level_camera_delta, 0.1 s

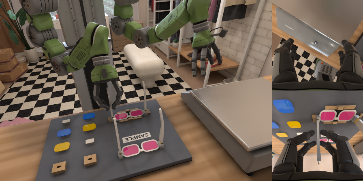R -111 368 469, 13 89 -43, 96 -1 27, 13, tips 19 -14 145, 18 15 146, -18 12 146, -18 -12 146. L 285 301 621, 26 93 -25, -72 1 -70, 126, tips 18 74 147, 18 -74 147, -18 -74 147, -18 74 147. Base. Camera 469, -2 55 84, 100 4 0

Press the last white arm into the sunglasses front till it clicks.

R496478510500500499536t500480502i500520501m500521501r500479501 L500500501500500500500 B500500500
